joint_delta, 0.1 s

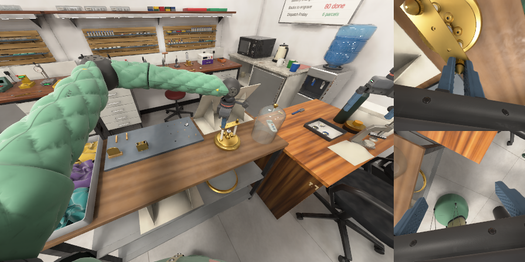R joints 98 85 -81 108 -85 105 -132, 618 -624 322, 1 0 -100, -40 -91 0, 110. L joints 98 18 -102 100 -84 80 153, 717 -107 151, 0 0 -100, -95 31 0, 15. Torso joints 685. Base. Head 4 41. Camera 147 -1 602, 75 5 -66, 7 -100 -1

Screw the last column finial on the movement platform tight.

L494503508501496503345486 B500500500
